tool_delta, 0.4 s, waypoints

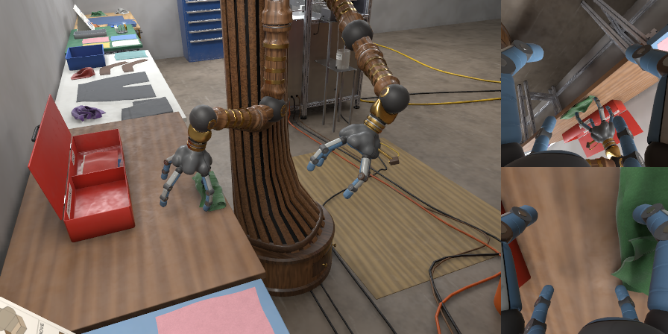R -245 702 1046, -32 95 5, 78 29 -56, 176, tips 0 -98 179, 100 0 179, 0 98 179, -98 0 179. L 233 608 960, -57 81 -15, 29 2 -96, 160, tips 0 89 179, 90 0 179, 0 -90 179, -90 0 179. Base. Camera 1599, -2 51 86, 100 3 0

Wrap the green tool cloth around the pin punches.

R500499495500500500496t500503500i497499501m500498501r502500500 L500499500501501500499t500500500i501500499m500501500r500500499 B500500500
